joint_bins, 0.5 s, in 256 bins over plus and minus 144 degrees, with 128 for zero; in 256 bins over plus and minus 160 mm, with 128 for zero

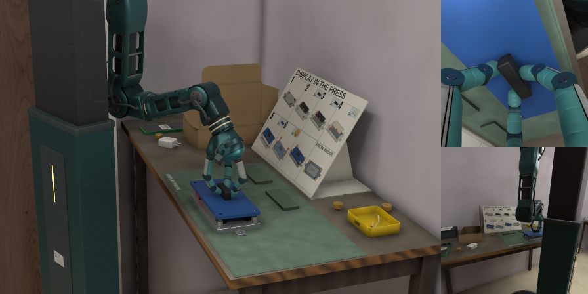R joints 76 -12 121 -3 -70 -172, 150 -278 67, 4 3 -100, -12 99 3, 31, tips 0 -28 153, 14 8 152, -24 14 153. Torso joints 756. Base. Camera -915 -1381 731, 65 68 -34, 73 -68 2

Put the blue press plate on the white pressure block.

128 128 127 128 130 128 28 128 128 128 134 132 132 128 128 128 128 128 128 128
